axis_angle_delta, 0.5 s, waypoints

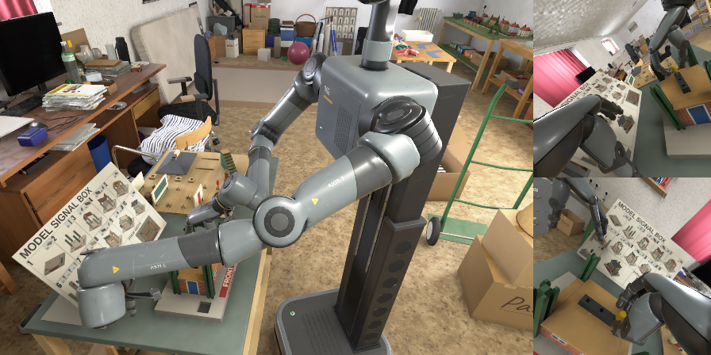R 501 -16 138, 6 0 -100, 93 -36 6, 22, tips 16 28 123, 25 65 124, 6 66 125, -13 40 66. L 683 126 155, 3 -27 -96, -13 95 -27, 96, tips 17 13 122, 29 -106 123, 6 -107 125, -18 -107 121. Base. Camera 475 682 829, -20 -80 -57, -97 23 1

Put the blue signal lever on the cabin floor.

right position: 0.0 0.0 1.2; gripper: 2.6; thumb: 0.0 -0.2 0.0; index: 0.0 0.2 0.0; middle: 0.0 0.2 0.0; ring: 0.0 0.0 0.1
left position: 0.0 0.0 0.0
base: 0.0 0.0 0.0
